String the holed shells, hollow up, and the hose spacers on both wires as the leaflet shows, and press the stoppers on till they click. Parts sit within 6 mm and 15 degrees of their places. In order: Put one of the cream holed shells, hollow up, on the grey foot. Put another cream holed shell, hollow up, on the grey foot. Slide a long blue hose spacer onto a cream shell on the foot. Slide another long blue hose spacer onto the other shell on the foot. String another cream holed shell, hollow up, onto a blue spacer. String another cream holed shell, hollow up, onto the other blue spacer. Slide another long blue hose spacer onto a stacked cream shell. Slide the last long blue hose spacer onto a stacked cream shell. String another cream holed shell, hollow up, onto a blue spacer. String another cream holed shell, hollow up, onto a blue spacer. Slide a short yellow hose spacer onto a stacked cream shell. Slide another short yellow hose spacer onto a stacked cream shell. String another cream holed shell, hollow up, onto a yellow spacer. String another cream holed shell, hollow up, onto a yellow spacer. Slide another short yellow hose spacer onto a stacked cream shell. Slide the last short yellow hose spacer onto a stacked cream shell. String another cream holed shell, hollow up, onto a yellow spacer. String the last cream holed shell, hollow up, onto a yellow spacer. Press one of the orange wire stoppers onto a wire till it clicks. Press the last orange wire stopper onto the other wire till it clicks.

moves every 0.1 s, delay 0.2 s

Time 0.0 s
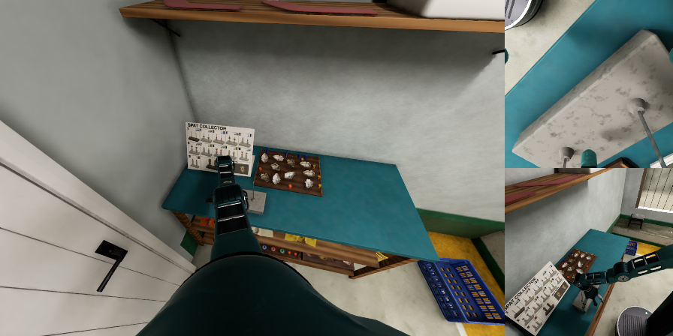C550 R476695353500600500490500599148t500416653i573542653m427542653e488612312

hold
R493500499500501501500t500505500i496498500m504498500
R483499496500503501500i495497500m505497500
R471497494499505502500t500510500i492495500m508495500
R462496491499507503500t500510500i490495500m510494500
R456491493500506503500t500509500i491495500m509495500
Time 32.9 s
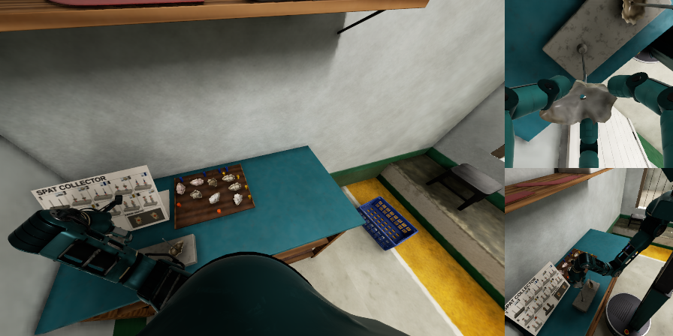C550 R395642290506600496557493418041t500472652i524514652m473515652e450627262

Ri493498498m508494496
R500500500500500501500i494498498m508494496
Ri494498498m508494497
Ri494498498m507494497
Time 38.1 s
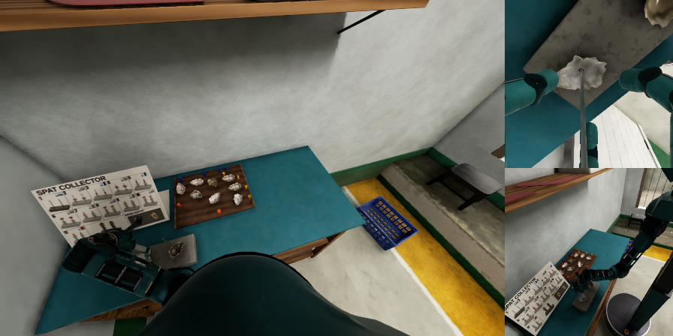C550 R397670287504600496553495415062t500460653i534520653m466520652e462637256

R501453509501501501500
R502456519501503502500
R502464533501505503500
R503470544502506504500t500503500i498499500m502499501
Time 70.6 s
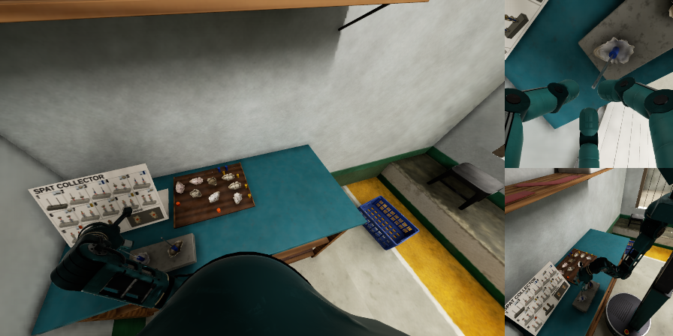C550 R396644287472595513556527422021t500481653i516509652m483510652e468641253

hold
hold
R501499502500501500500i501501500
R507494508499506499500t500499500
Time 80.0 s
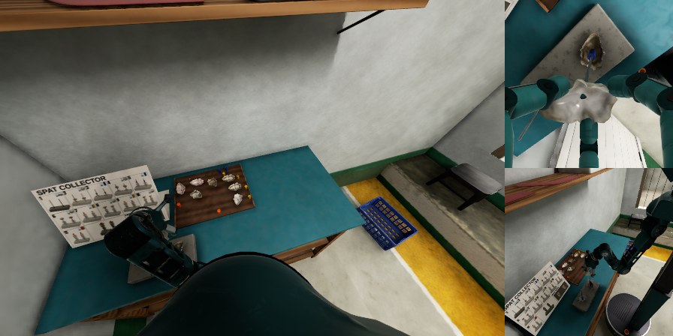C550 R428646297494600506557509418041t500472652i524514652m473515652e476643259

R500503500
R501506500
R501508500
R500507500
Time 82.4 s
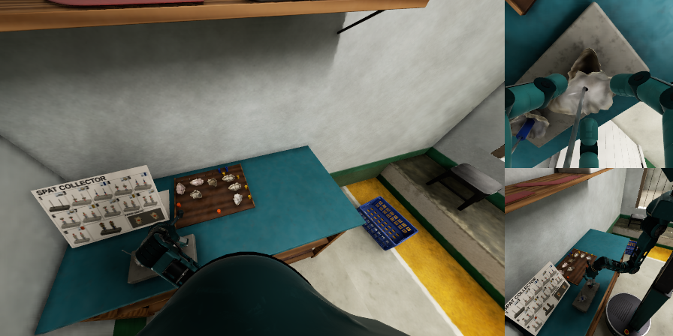C550 R428674297494600506556509418048t500468653i527516652m471517652e493649250

Ri504502500
hold
Rt500499500
R500490500
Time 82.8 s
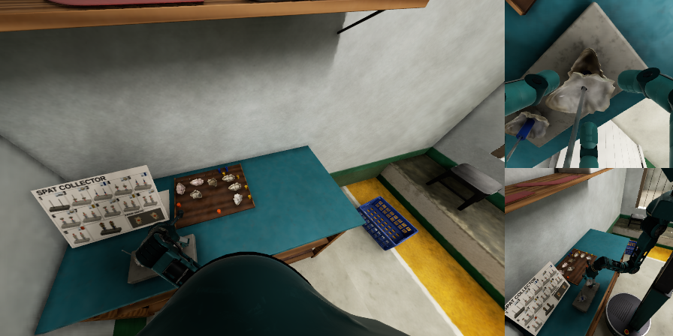C550 R428674297494600506556509418061t500461653i533519652m466520653e493649250

R500475500
R500461500
R500453500
R503450505500503500500
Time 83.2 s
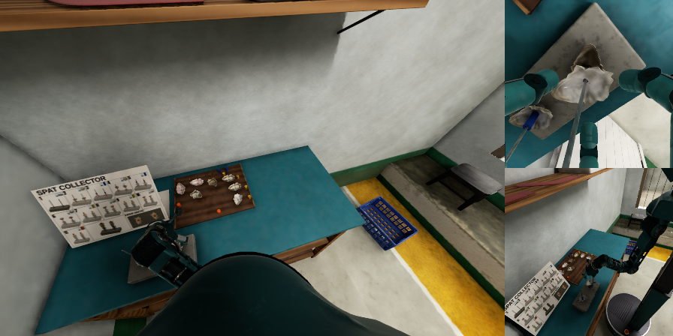C550 R428669297494600506556509418062t500460653i534520652m466520653e490648251

R507452512499507499500
R513468522498512499500
R520488533499517499500t500501500
R525504539499519500500
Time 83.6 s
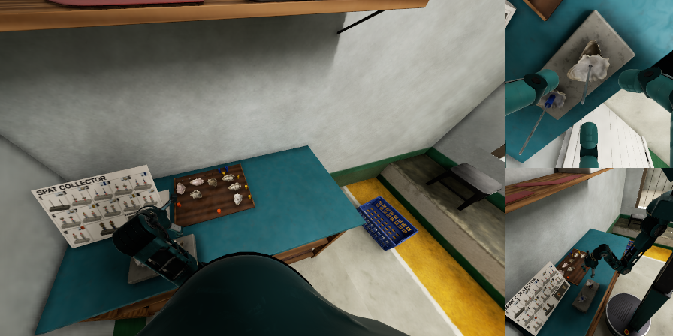C550 R430647300494600506551509414062t500460653i534520652m466520653e478644259

R526513541499519500500i499500500m501499500
R526519541499519500500t500503499i497498499m503498499
R525522541500519500500t500501500i500500501m501500500
R525524541500519499500t500501500i499500500m501499500
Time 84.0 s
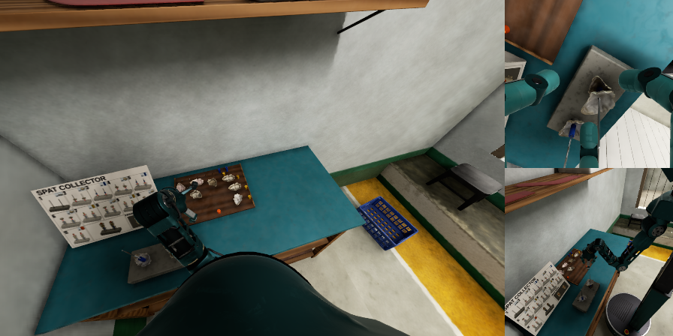C550 R439648315495600506528507404061t500461653i534520652m466520653e479642266

R526525542500519499500t500504499i495497499m505497499
R526526543500518500500t500503500i497498500m503499500
R526527543500518500500t500502500i497498500m503498500
R526527542501517500500t500499501i501500501m499500501
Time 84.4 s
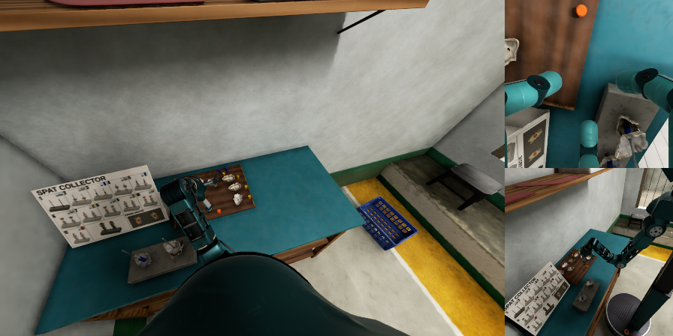C550 R452660335498600505497505400053t500465652i530518652m470517652e483642271

R526527542501517500500t500500501
R525527542500516500500
R525526543500515500500
R526526543501515500500
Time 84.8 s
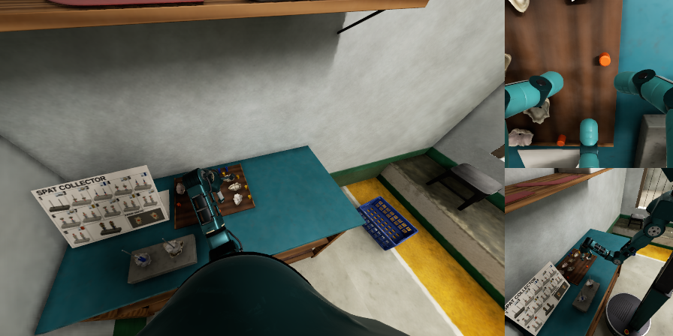C550 R463672353499600504471503404053t500465653i530517653m470517653e486640278

R525525542501514500500
R523522538500513500500
R521518535500511500500
R517514529501509500500
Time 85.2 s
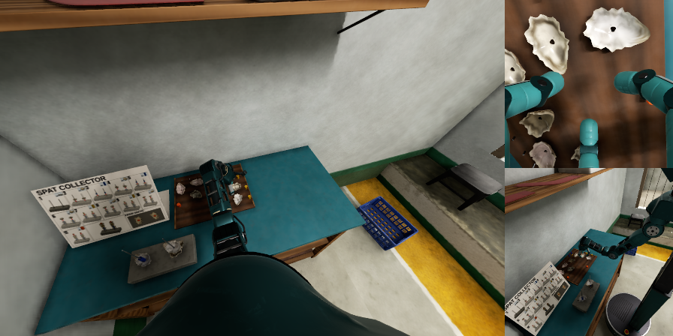C550 R474683371499600503452502412053t500466653i530517653m470517653e487633290

R513510523501507500500
R507506515501504500500
hold
hold
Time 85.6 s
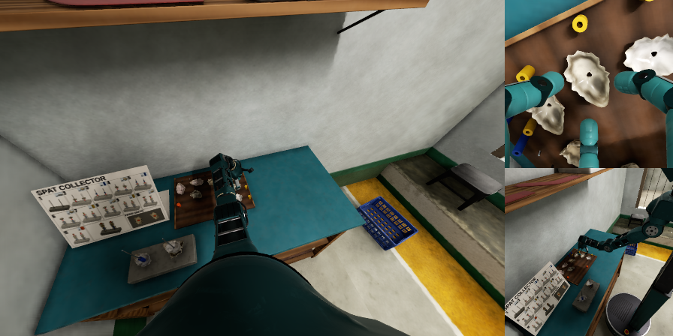C550 R481688382499600502441502419053t500466653i530517653m470517653e488623303

hold
hold
hold
R500509501
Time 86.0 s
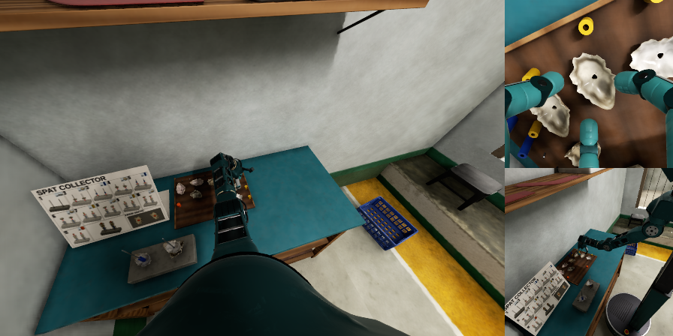C550 R481689383500600503441502420053t500466653i530517653m470517653e488621304

R500517501
R500519501
R500518500
R500513500
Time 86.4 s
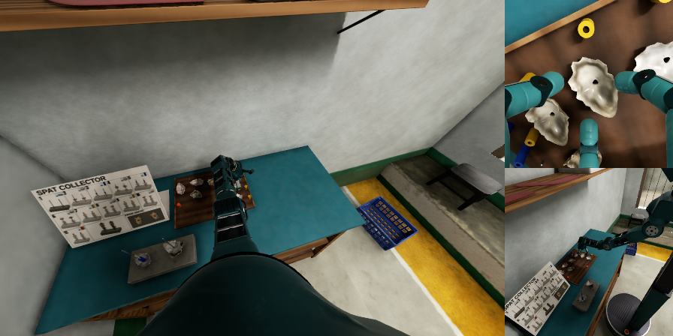C550 R481692383500600503441502420053t500466653i530517653m470517653e488620305

R500509500
hold
hold
hold
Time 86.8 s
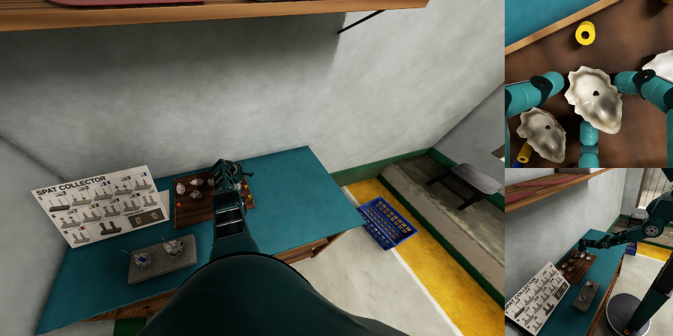C550 R481699383500600503441502420053t500466653i530517653m470517653e487616308

Rt500504500i497498500m503498500
Rt500506500i495497500m505497500
Rt500506500
Rt500506500i495497500m505497500
Rt500503499i496498499m503498499
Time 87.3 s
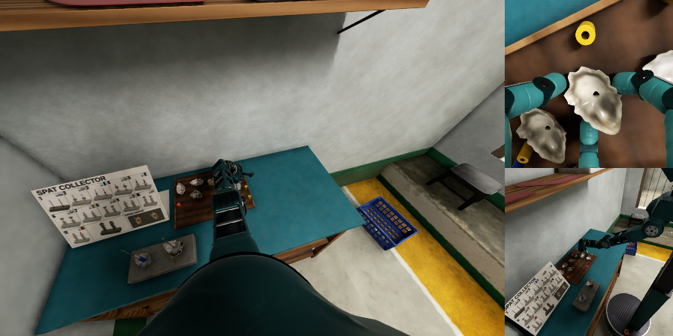C550 R481698384500600503441502420049t500468653i529517653m471516653e487616309

Rt500506497i492495496m507496497
Rt500507497i489494495m508495496
R500497500i490494496
R500493500t500506498i491495497
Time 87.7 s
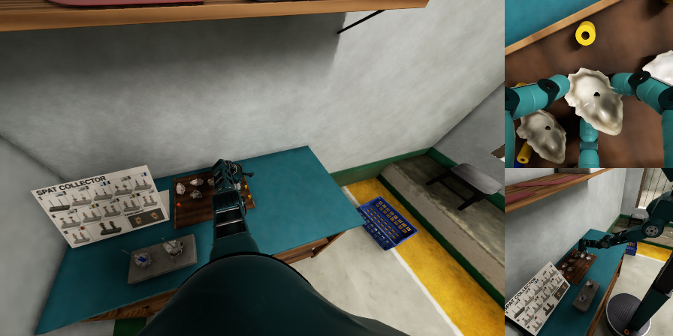C550 R481698383500600503441502420043t500472653i527516653m475515653e487616309

R500486500m507497498
R500481500m507497498
R500477500
R500477500
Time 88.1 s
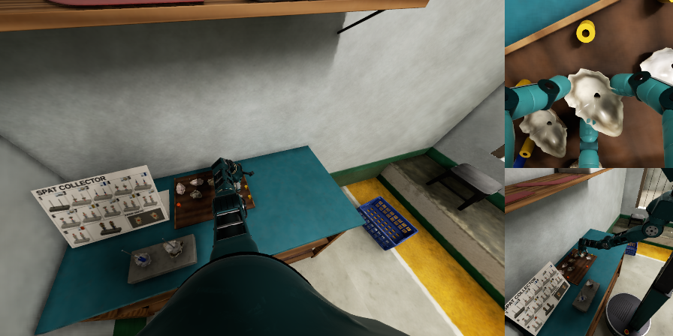C550 R481695383500600503441502420041t500472652i527515652m476514652e487619307

R500485499
hold
R500500500
hold
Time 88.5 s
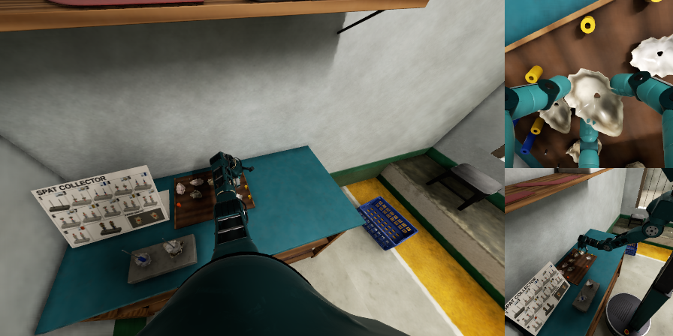C550 R481687383500600503441502420041t500473652i527515652m476514652e488622304

hold
Rm507497498
R496495496500499500500m507497498
R489488488500497500500m507498498
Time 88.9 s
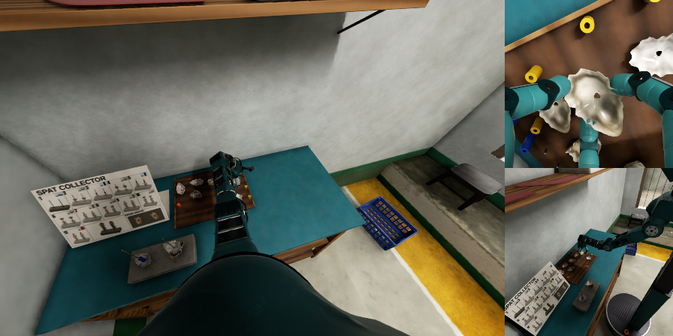C550 R481687383500600503441502420041t500473652i527515652m476514652e488622304

R480483478500495500500m507498498
R473479471500493500500m508498498
R469477467500491499500m508498498
R467477465500490499500i491494497m508498498
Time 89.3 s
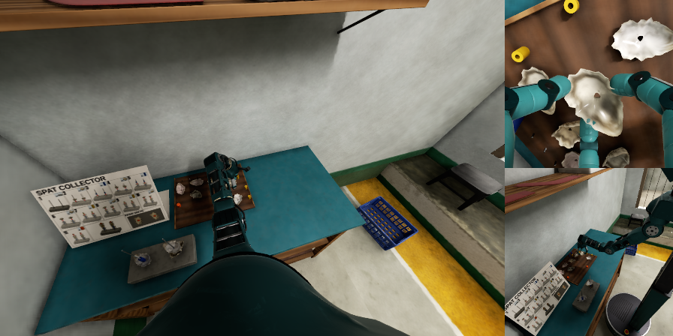C550 R475681377499600504445503416041t500473652i526515652m476514652e487626299

R467479464500489499500m508498498
R466480463499489499500m508498497
R465480462499489500500m508498497
R465480463499488500500m508498497
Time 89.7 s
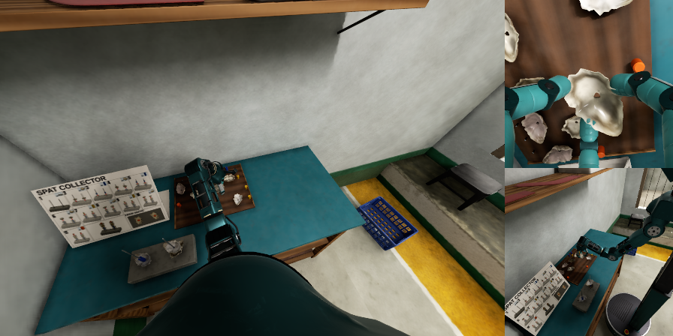C550 R461672362500600505459504409041t500473652i526515652m476514652e483634288

R465481463499487499500m507498498
R465482462499487499500m507498498
R465483462500487500500m507498498
R465483463500487500500i491494497m507498498
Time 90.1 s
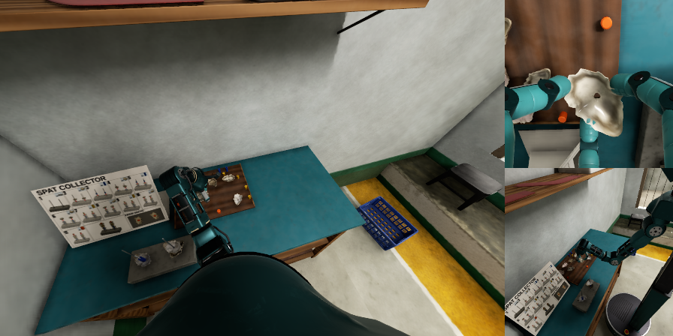C550 R448664348500600505473504404041t500473652i526515652m476514652e478637280

R464484462499486499500i491494497m507499498
R464485462499485499500i491494497m507499498
R464486462500485500500i491494497m507499498
R464486462500486500500i491494497m507499498
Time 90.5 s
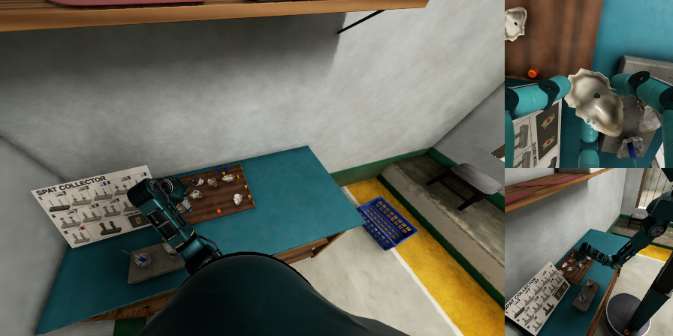C550 R431656329501600505496505400041t500473652i526515652m476514652e472637273

R464487461500486500500i491494497m507499498
R464488461500486500500i491494497m507499498
R465489462500486500500i491494497m507499498
R465491463500486500500i491494497m507499498
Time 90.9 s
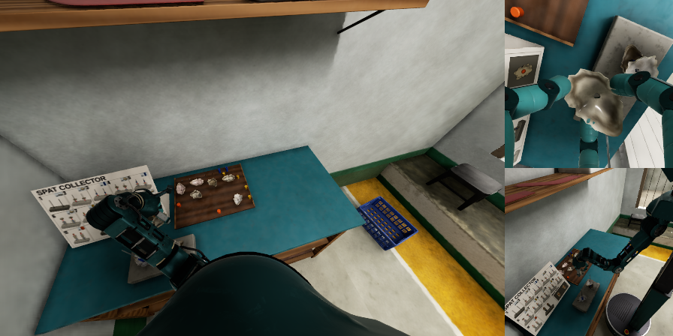C550 R416650312500600506517506402041t500473652i526515652m476514652e464636267

R467493465500487500500i491494497m507499498
R471494469500489500500i491494497m507499498
R476497474499491500500i491494497m507499498
R481498479499492500500i491494497m507499498
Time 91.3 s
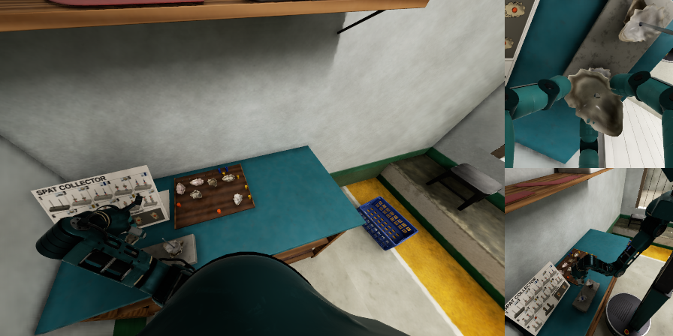C550 R403647298499600507535506406041t500473652i526515652m476514652e457633260

R487499486500495500500i491494497m507499498
Ri491494497m507499498
R499500499i491494497m507499498
Rm507499498
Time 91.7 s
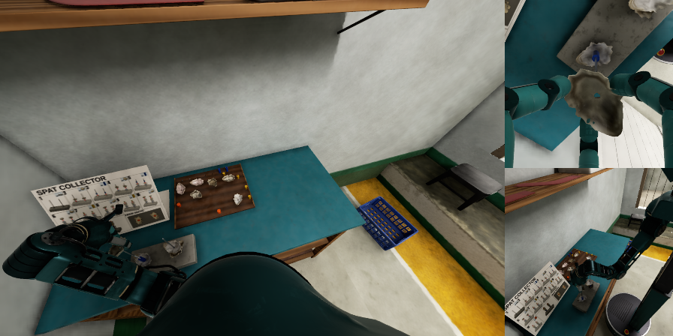C550 R394646288499600506545506411041t500473652i526515652m476514652e452631256

Ri491494496m507500498
R501501500t500505498i491494496m507500498
R501505500i491494497m507500498
R500507500m507500498
R500507500m507500498
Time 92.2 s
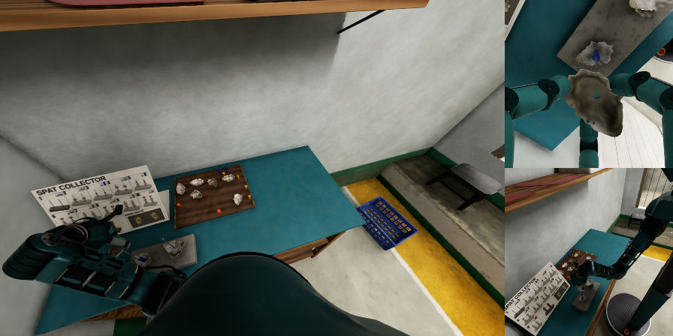C550 R394646288499600506545506411041t500472652i526515652m475514652e452631256

R501506500i491494497m507500498
R501506500i491494497m507500498
R500504500i491494497m507500498
Ri491494497m507500498
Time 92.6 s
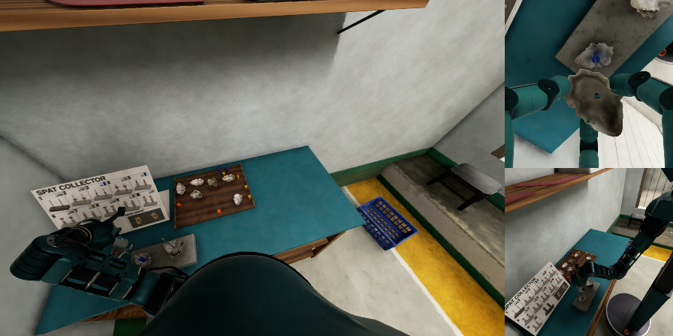C550 R394649288499600506545506411041t500472652i526515652m475514652e454632256

Ri491494497m507500498
Rm508500498
Rm508500498
R500508500m508500498
R500522500m507500498
R501532500m507500498
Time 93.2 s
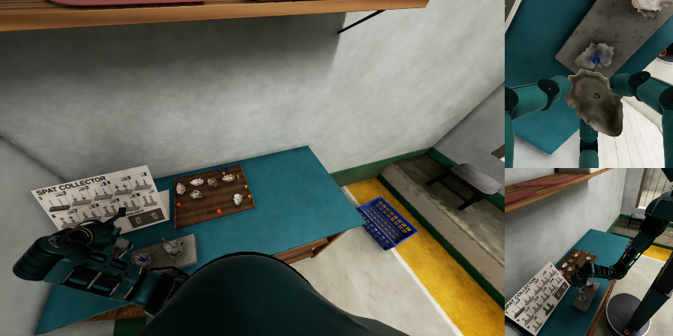C550 R394650288499600506545506411041t500472652i526515652m475514652e454632256

R501535500m508500498
R500535500m508500498
R500535500m508500498
R500528500t500503499i495497498m504500499
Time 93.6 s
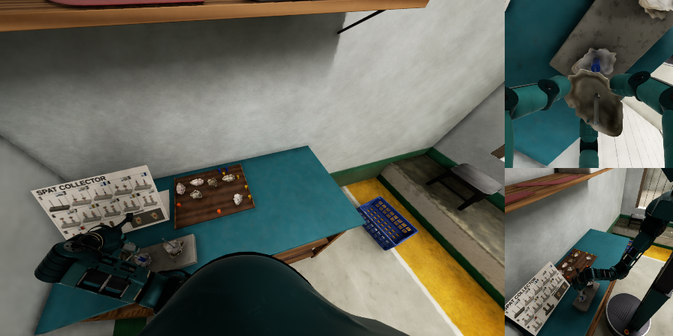C550 R394662288499600506545506411041t500472652i526515652m475514652e459636254

R500516500t500501500i499500500m501500500
R500506500t500499500i501500500m499500500
Rt500498500i501501500m499501500
Rt500498500i502501500m498501500
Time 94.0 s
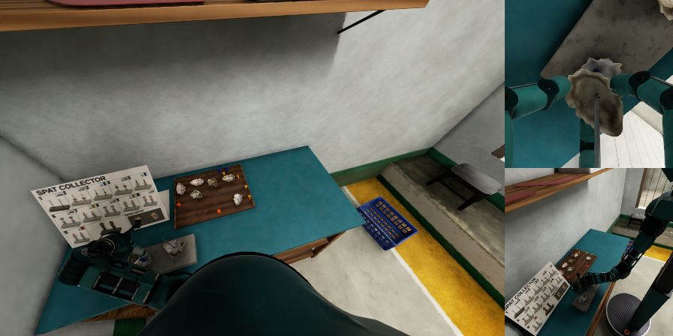C550 R394674288499600506545506411042t500472652i527516652m475514652e463638253

Rt500497500i502501500m497502500
Rt500491500i507504500m493504500
Ri505503500
Rt500494500m495503500
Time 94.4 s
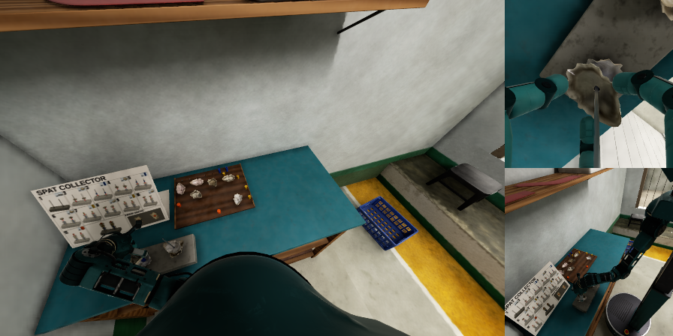C550 R394674288499600506545506411047t500469652i529517653m473516652e463638253

hold
hold
hold
R500486500
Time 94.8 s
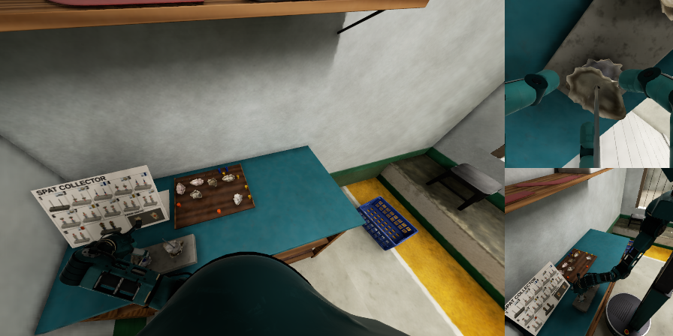C550 R394674288499600506545506411061t500461652i534520653m466519652e463638253

R500471500
R500459500
R501454502500500500500
R506454511500503501500
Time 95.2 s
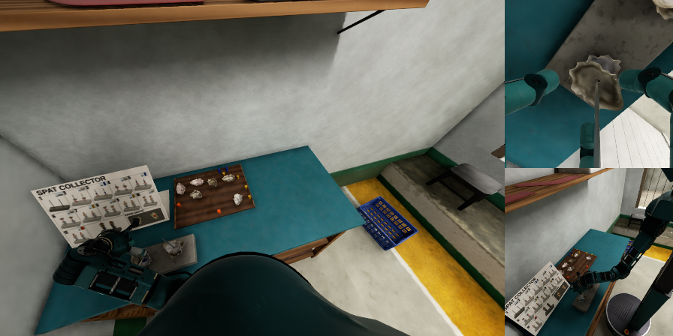C550 R394670288499600506545506411062t500461652i534520653m466520652e461637254

R512460521500507501500
R518470534500511502500
R522479543501514503500t500501500i499499500m501500500
R524484547501516503500
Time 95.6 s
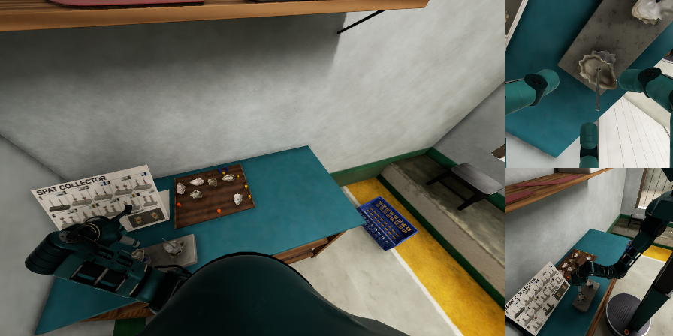C550 R396651292498600507542507410062t500461652i534520653m466520652e456633258

R524486547501516503500t500503500i498499500m502499500
R524486546501515503500i497498499m503498499
R525487546502515502500t500506499i493496498m507496498
R525488547502515502500t500504500i496498500m503498500
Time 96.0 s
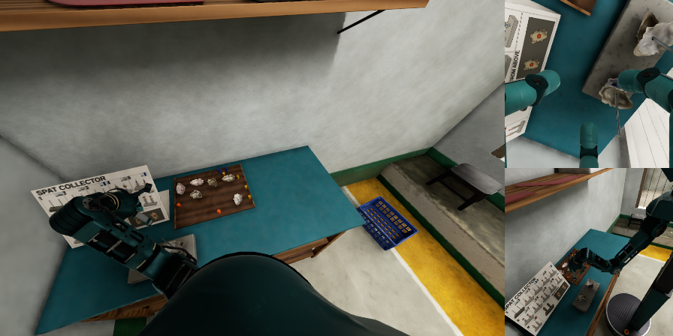C550 R406641312494599508519509402060t500462652i533519653m467519652e456630268

R525489548502515503500t500504500i495497501m504497501
R525489547502515503500t500504500i498499501m502499501
R524489547502514503500t500507500i495497500m505497500
R524490547502513503500t500504500m504498500
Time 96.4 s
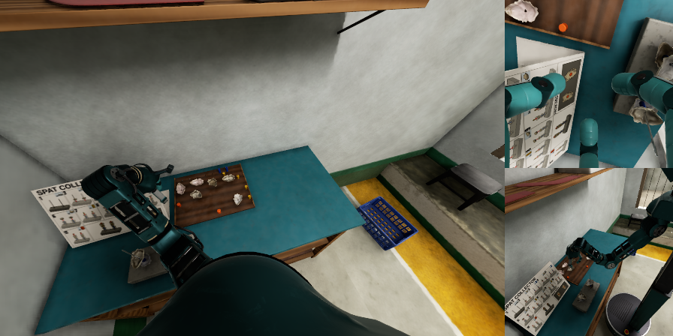C550 R416636333492599512496512401048t500468652i528516652m471516652e458626279

R525491547503513502500t500504500i496498500m504498500
R525491547503513502500t500504500i496498500m504498500
R525491547503513503500t500504500i496498500m504498500
R525491548503513503500t500504500i496498500m504498500
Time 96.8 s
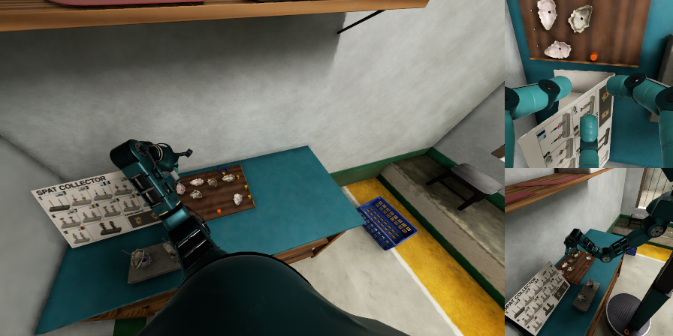C550 R427632353491598516476513404037t500474652i523513652m476514652e461621290

R525492548503512503500t500501500i498499500m502499500
R525493547503511502500t500504499i494497498m506497498
R525493547503511502500t500501500i499499500m501500500
R524494546503510503500t500503499i496498498m504498498
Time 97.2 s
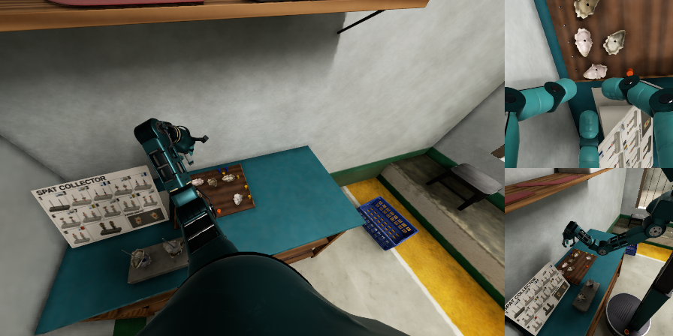C550 R437628374490597521458515411028t500478652i519511652m480511652e465613301

R523495545503510503500t500499501i502501501m499501501
R521496541503509502500
R518497535503507502500
R514498528503505501500
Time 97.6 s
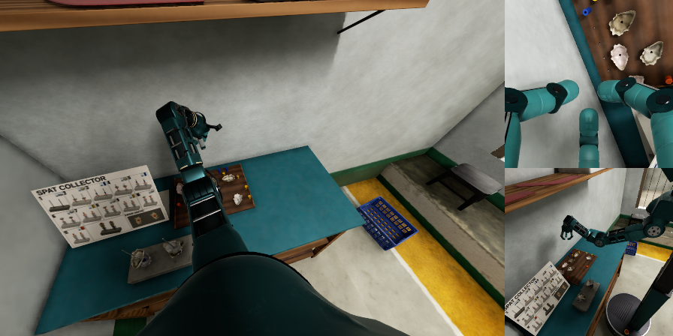C550 R448626394491596525444516419022t500480652i516509651m483510651e470601312

R511499522502504501500
R505500512
R501500504501501500500
hold
